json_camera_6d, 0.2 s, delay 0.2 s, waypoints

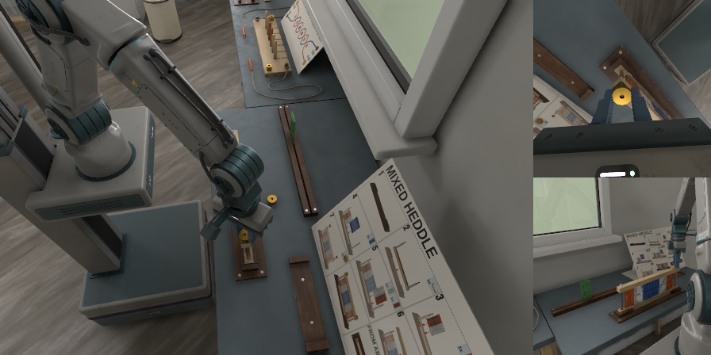R -46 124 710, 1 61 79, -87 -39 31, 25. Camera 790, -1 -61 -79
{"arm": {"position": [-0.046, 0.124, 0.710], "rotation": [-0.499, 0.691, -0.522, -0.867, -0.392, 0.309], "gripper": 0.025}}

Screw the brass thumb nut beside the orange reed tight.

{"arm": {"position": [-0.047, 0.124, 0.710], "rotation": [-0.876, 0.387, -0.290, -0.483, -0.696, 0.531], "gripper": 0.000}}
